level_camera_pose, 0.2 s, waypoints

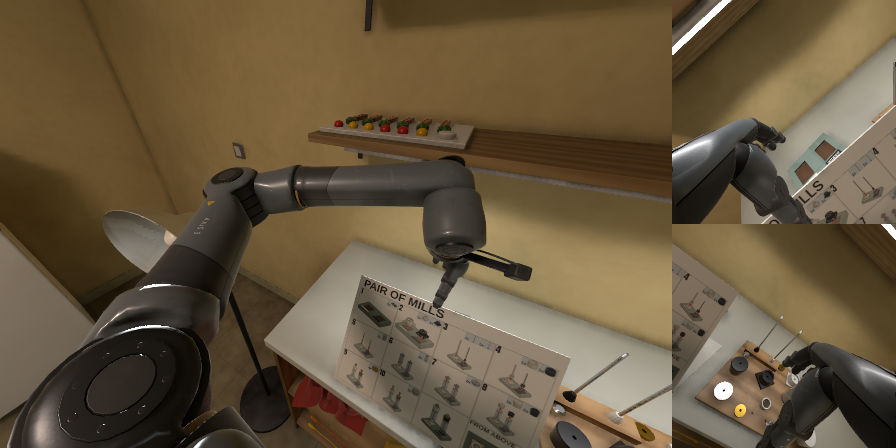R 504 434 -6, 0 100 0, 57 0 82, 96, tips 17 -13 122, 29 106 124, 6 107 125, -18 107 121. L 229 357 326, 0 100 0, -58 0 -82, 96, tips 17 13 122, 29 -106 123, 6 -107 125, -18 -107 121. Base. Head 35 33. Camera 697, 0 55 84, 100 0 0
R626608248500600500557500582096t500500500i500500500m500500500r500500500 L557589331500600500442500418096t500500500i500500500m500500500r500500500 B500500500 E500500

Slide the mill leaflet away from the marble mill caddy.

L560597329494599489445487418072t500483501i498518501m500517500r502518500
